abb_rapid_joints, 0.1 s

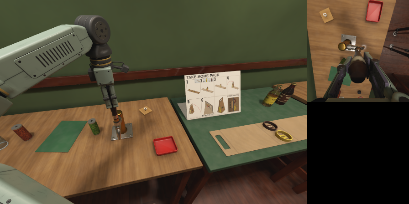R joints -66 118 68 99 58 105 41, 655 61 1083, 0 0 -100, -99 -11 0, 33. Torso joints 618. Base. Camera 241 -20 1363, 78 -18 -60, -22 -98 0
MoveAbsJ [-66.3,118.4,67.9,99.0,57.7,104.6,41.4], vmax, fine, tool0;
g_MoveTo 32.6;
Set_torso [618.3];
Set_base [0.0,0.0,0.0];

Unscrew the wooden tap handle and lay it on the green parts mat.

MoveAbsJ [-66.5,118.8,68.1,99.1,57.4,104.4,15.5], vmax, fine, tool0;
g_MoveTo 0.0;
